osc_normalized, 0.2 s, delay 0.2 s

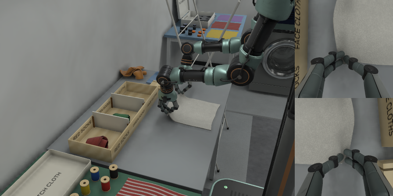R 461 -108 53, 3 32 -95, 100 0 3, 0, tips 0 -9 144, 12 7 146, -12 9 146. L 460 102 53, 3 -32 -95, -100 -1 -3, 0, tips 0 7 144, 12 -6 145, -12 -9 146. Base. Camera 89 1230 800, 34 -80 -50, -92 -39 -1

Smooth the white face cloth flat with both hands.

[-0.028, -0.004, 0.035, 0.021, -0.026, -0.007, 1.00, 0.000, 0.000, 0.000, 0.000, -0.007, -0.005, 0.000, -0.006, 0.002, -0.029, -0.001, 0.034, -0.023, -0.025, 0.014, 1.00, 0.000, 0.000, 0.000, 0.000, 0.000, 0.000, 0.000, 0.000, 0.000, 0.000, 0.000, 0.000]
